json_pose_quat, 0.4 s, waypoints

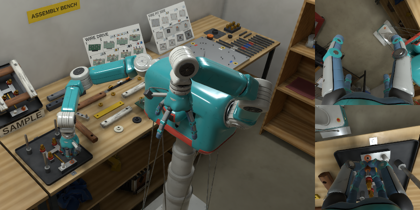R 490 -293 73, 2 1 -100, 60 -80 0, 6, tips 0 -9 121, 10 0 122, 0 11 122, -10 0 122. L 434 237 576, 0 0 -100, 0 -100 0, 126, tips 0 73 123, 73 0 123, 0 -73 123, -73 0 123. Base. Camera 1054 687 1240, -60 -51 -62, -68 73 6
{"right": {"position": [0.490, -0.293, 0.073], "rotation": [0.004, -0.949, -0.314, -0.010], "gripper": 0.006, "thumb": [0.000, -0.009, 0.121], "index": [0.010, 0.000, 0.122], "middle": [0.000, 0.011, 0.122], "ring": [-0.010, 0.000, 0.122]}, "left": {"position": [0.434, 0.237, 0.576], "rotation": [0.001, 1.000, 0.000, 0.002], "gripper": 0.126, "thumb": [0.000, 0.073, 0.123], "index": [0.073, 0.000, 0.123], "middle": [0.000, -0.073, 0.123], "ring": [-0.073, 0.000, 0.123]}, "base": [0.000, 0.000, 0.000]}

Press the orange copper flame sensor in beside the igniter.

{"right": {"position": [0.490, -0.292, 0.053], "gripper": 0.000, "thumb": [0.000, 0.022, 0.093], "index": [-0.032, 0.000, 0.073], "middle": [0.000, -0.030, 0.073], "ring": [0.032, 0.000, 0.073]}, "base": [0.000, 0.000, 0.001]}
